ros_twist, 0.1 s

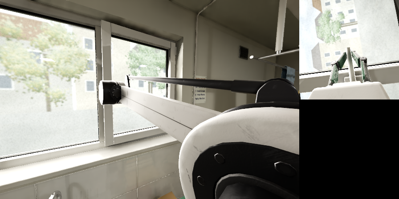R 738 573 1718, 98 20 0, 0 0 -100, 18. Base. Head 13 4. Camera 70 221 1720, 97 22 -7, 22 -98 0

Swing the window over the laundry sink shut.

twist: {linear: {x: 0.058, y: 0.057, z: 0.000}, angular: {x: 0.01, y: 0.00, z: -0.11}}
gripper: {position: 0.000}
cmd_vel: {linear: {x: 0.000, y: 0.000}, angular: {z: 0.00}}
head: {pan: 0.00, tilt: 0.00}
